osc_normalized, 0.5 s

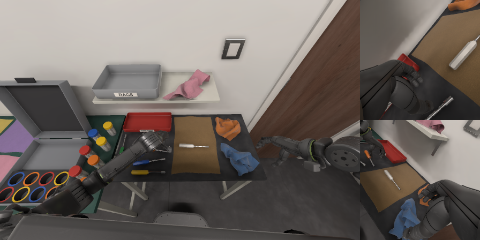R 355 -303 243, -10 22 -97, 92 39 -1, 64, tips 13 1 104, 18 78 105, 3 78 105, -10 78 102, -24 79 90. L 480 108 65, 1 0 -100, -98 18 -1, 38, tips 13 -14 105, 18 -65 105, 4 -65 106, -11 -65 102, -24 -67 92. Base. Camera 128 3 707, 63 4 -78, 6 -100 0

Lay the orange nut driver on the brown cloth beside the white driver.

[-0.001, 0.005, 0.001, 0.000, 0.000, 0.000, -0.59, 0.000, 0.000, 0.000, 0.000, 0.000, 0.000, 0.000, 0.000, 0.000, 0.000, 0.000, 0.000, 0.000, 0.000, 0.000, -0.070, 0.420, -0.147, -0.003, -0.001, -0.081, 0.05, 0.000, 0.000, 0.000, 0.000, 0.000, 0.000, 0.000, 0.000, 0.000, 0.000, 0.000, 0.000, 0.000, 0.000, 0.000, 0.000, 0.000, 0.000]
